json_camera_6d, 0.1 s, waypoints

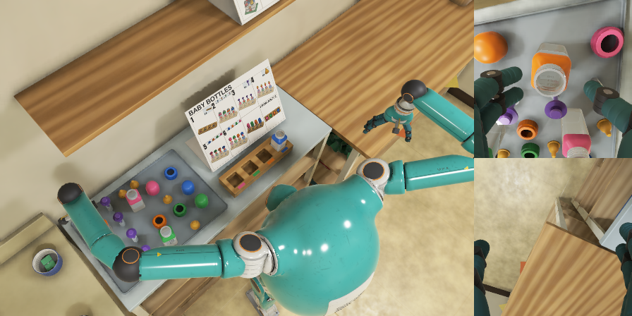R 536 -88 1407, -1 49 87, -95 -27 13, 126, tips 0 -75 146, 12 74 147, -12 74 147. L -495 225 1374, 0 50 87, -50 -75 43, 62, tips 0 40 145, 12 -38 146, -12 -38 147. Base. Camera 1453, 2 -49 -87
{"right": {"position": [0.536, -0.088, 1.407], "rotation": [-0.298, 0.831, -0.470, -0.954, -0.267, 0.134], "gripper": 0.126, "thumb": [0.000, -0.075, 0.146], "index": [0.012, 0.074, 0.147], "middle": [-0.012, 0.074, 0.147]}, "left": {"position": [-0.495, 0.225, 1.374], "rotation": [-0.864, 0.434, -0.253, -0.503, -0.752, 0.427], "gripper": 0.062, "thumb": [0.000, 0.040, 0.145], "index": [0.012, -0.038, 0.146], "middle": [-0.012, -0.038, 0.147]}, "base": [0.000, 0.000, 0.000]}

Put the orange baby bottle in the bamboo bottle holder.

{"right": {"position": [0.535, -0.089, 1.407], "rotation": [-0.298, 0.831, -0.470, -0.954, -0.267, 0.134], "gripper": 0.126, "thumb": [0.000, -0.075, 0.146], "index": [0.012, 0.074, 0.147], "middle": [-0.012, 0.074, 0.147]}, "left": {"position": [-0.489, 0.236, 1.392], "rotation": [-0.893, 0.388, -0.227, -0.449, -0.776, 0.442], "gripper": 0.062, "thumb": [0.000, 0.040, 0.145], "index": [0.012, -0.039, 0.146], "middle": [-0.012, -0.039, 0.147]}, "base": [-0.001, -0.001, 0.000]}
